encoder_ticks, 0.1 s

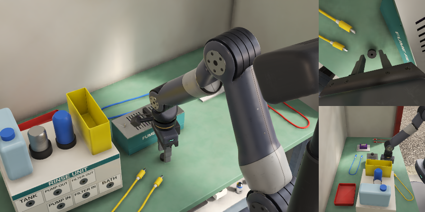R joints 2 36 99 0 46 -70, 467 -14 31, -1 0 -100, 93 -38 -1, 42. Torso joints 424. Base. Camera -229 624 1037, 57 -50 -65, -67 -75 0
2072,2456,3169,2049,2571,1252,42,424,0,0,2048

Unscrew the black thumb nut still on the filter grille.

2073,2429,3162,2049,2606,1353,42,424,0,0,2048
